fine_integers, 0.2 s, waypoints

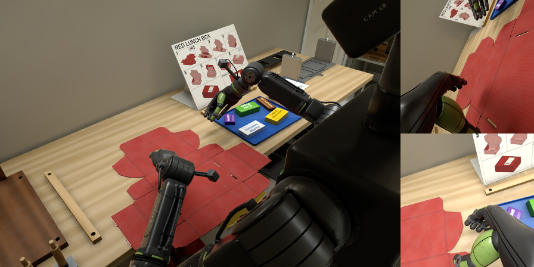R 603 -204 905, 6 70 -71, 81 -46 -38, 60, tips 15 9 125, 21 84 126, 4 84 125, -12 85 122, -28 87 109. L 506 87 863, 41 11 -91, -75 60 -26, 96, tips 15 12 123, 21 -106 124, 4 -106 125, -13 -107 122, -28 -104 102. Base. Camera -58 435 1482, 61 -54 -58, -68 -73 -3
60270,-20401,90517,-21786,-10722,-5133,6042,1513,898,12459,2095,8439,12566,408,8440,12535,-1241,8498,12166,-2752,8680,10892,50613,8703,86349,-12286,24155,-1185,9600,1522,1240,12296,2111,-10569,12422,397,-10623,12529,-1255,-10685,12156,-2815,-10439,10221,0,0,0

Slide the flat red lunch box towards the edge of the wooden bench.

60568,-20511,90832,-21501,-8938,-4973,6088,1468,828,12475,2100,8443,12559,404,8476,12531,-1245,8491,12166,-2713,8743,10914,49177,7210,86088,-11377,24283,-708,9600,1576,1226,12295,2111,-10565,12424,397,-10619,12530,-1256,-10691,12154,-2816,-10436,10223,-17,2,0
